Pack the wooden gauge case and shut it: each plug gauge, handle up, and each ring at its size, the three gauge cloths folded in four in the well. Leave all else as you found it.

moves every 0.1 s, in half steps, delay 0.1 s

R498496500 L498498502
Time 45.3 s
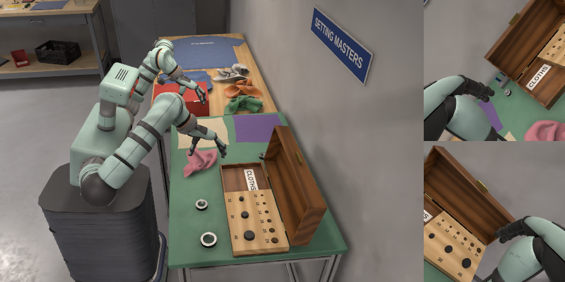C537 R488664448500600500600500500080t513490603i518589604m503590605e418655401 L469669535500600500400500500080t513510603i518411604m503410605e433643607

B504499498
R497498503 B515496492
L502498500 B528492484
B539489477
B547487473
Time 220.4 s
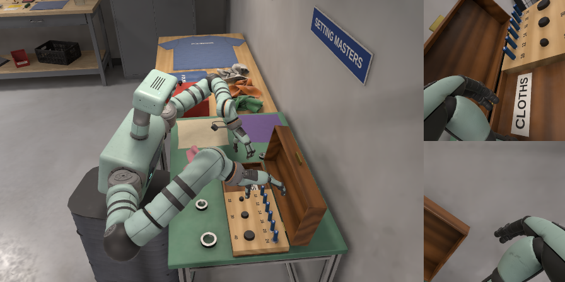C537 R529672414532594511595469491080t513490603i518589604m503590605e437672373 L522724526501600500423501564051t512493605i518429605m503428605e486686613

L520510578500500502500
L527512574
L535514562
L544518547
L555524533
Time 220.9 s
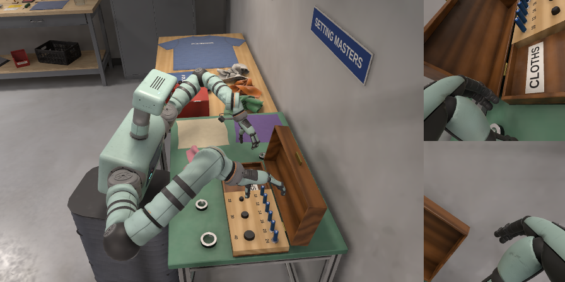C537 R529672414532594511595469491080t513490603i518589604m503590605e437672373 L531728544500600500424500565051t512493605i518429605m503428605e473685622

L562528521
L569532513
L565530508
L537524502
L510520500
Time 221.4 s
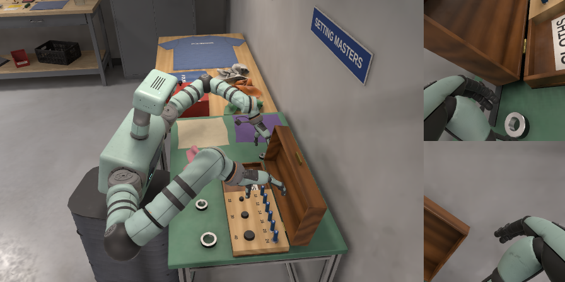C537 R529672414532594511595469491080t513490603i518589604m503590605e437672373 L547737548499600500424500565051t512493605i518429605m503428605e481693618

L498520498
L496524499
L498528500
L500530500
L500524500
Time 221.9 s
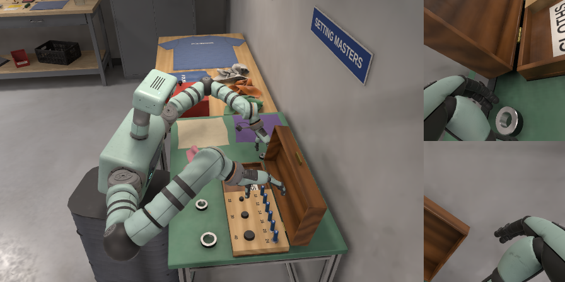C537 R529672414532594511595469491080t513490603i518589604m503590605e437672373 L547745548500600500424500564051t512493605i518429605m503428605e481696618

L498516500
L496506499
hold
hold
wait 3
L500498498
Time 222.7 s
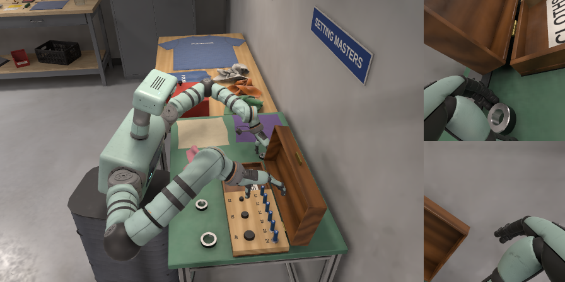C537 R529672414532594511595469491080t513490603i518589604m503590605e437672373 L547748547500600500423500564051t512493605i518429605m503428605e481697618

hold
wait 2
Lt500494500i500506500m500506500
Lt500490500m500510500
Lt500495500m500505500
Lt500496500i500505501m500505500
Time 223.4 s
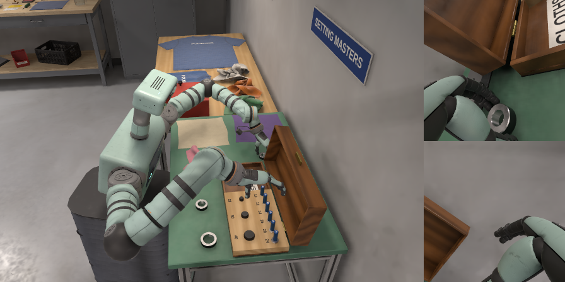C537 R529672414532594511595469491080t513490603i518589604m503590605e437672373 L547748547500600500423500564040t513487605i518434605m503435605e481697618

Lt500497500i500505501m500503500
Lt500496499i499502500m500502500
Lt501490498i499506499m500504499
Lt501484496i499510497m500505498
Li500510498
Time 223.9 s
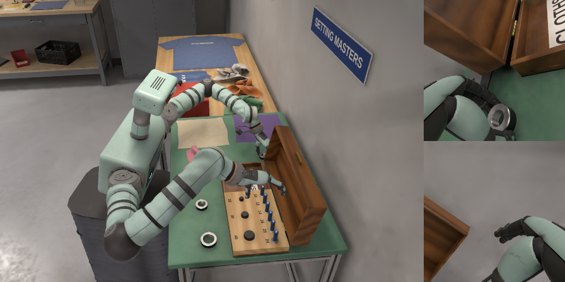C537 R529672414532594511595469491080t513490603i518589604m503590605e437672373 L547748547500600500423500564033t513483604i517437605m503438605e481697618

Lt501485497i500511498m500507499
Lt501486497i500510498m501506499
Lt501487497
Lt500488498i499507499m501504499
Lt500491498i499506499
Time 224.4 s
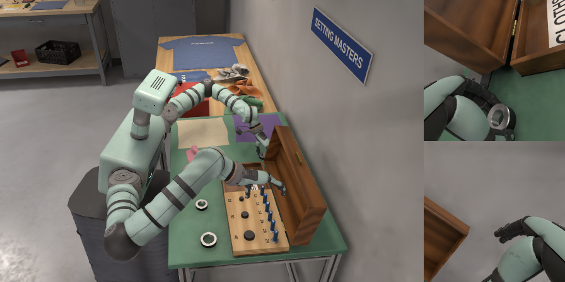C537 R529672414532594511595469491080t513490603i518589604m503590605e437672373 L547748547500600500423500564031t513483604i518438605m504439605e481697618

Lt500492499i499505499m500503499
Lt500493499i500504499
Lt500493499
Lt500493499
hold
Lt500492499
Li500505500
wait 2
L498484498i499504499
L494472499t500494499i499503499m500502500
